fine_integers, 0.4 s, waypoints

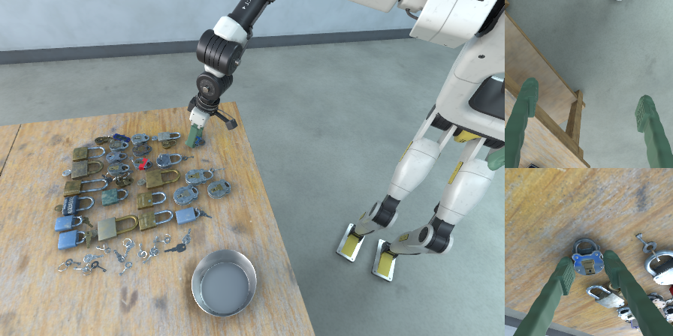R 429 -802 21, 8 -33 -94, 97 22 0, 38. L 430 -58 344, 0 0 -100, 0 100 0, 124. Camera 896 -347 655, -57 -28 -78, -51 86 6
42885,-80185,2148,17783,22289,-3120,3804,42974,-5785,34353,11,-31411,0,12400

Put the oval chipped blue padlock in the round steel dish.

45006,-78008,6716,17175,22713,-3076,2930,42991,-5750,34353,11,-31411,0,12400
